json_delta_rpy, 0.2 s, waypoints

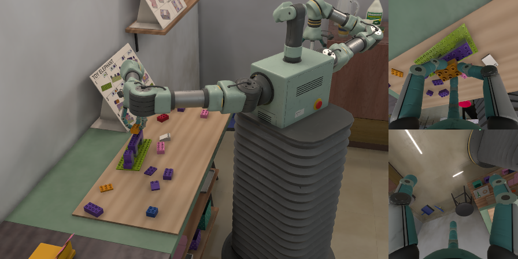R 261 -428 239, 0 0 -100, 37 93 0, 142, tips 0 -82 147, 71 41 147, -71 41 147. L 435 451 123, -5 6 -100, 63 -77 -7, 26, tips 0 17 144, 21 -10 146, -21 -10 145. Base. Camera -963 1225 1056, 68 -52 -52, -62 -78 -3

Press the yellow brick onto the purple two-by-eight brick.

{"right": {"position": {"x": -0.3, "y": 0.1, "z": 0.2}, "rotation": {"roll": 0.1, "pitch": 0.0, "yaw": 0.0}}, "left": {"position": {"x": 6.9, "y": 0.3, "z": -11.2}, "rotation": {"roll": 0.0, "pitch": 0.1, "yaw": 4.0}, "grip": 0.08, "thumb": {"thumb_x": 0.0, "thumb_y": -18.3, "thumb_z": -10.1}, "index": {"index_x": -30.7, "index_y": 14.3, "index_z": -19.9}, "middle": {"middle_x": 31.8, "middle_y": 14.2, "middle_z": -20.0}}, "base": {"forward": 0.0, "left": -0.1, "turn_left": 0.0}}
